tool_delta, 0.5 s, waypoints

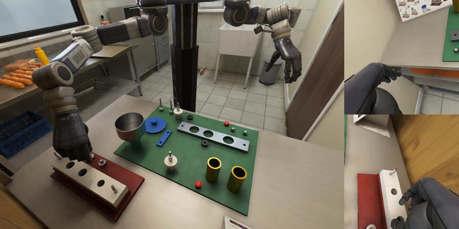R -272 373 291, -3 100 1, 41 2 -91, 17, tips 15 24 124, 15 70 125, 6 43 74, -10 40 66, -22 39 60. L 439 309 631, 0 100 1, -26 0 97, 96, tips 15 12 123, 21 -106 124, 4 -106 125, -13 -107 122, -28 -104 102. Base. Camera 1321, -3 63 78, 100 6 0

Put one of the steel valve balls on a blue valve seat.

R615553485499500483496t500504500i500496500m500500500r500500500l501501500 L500500500 B500500500
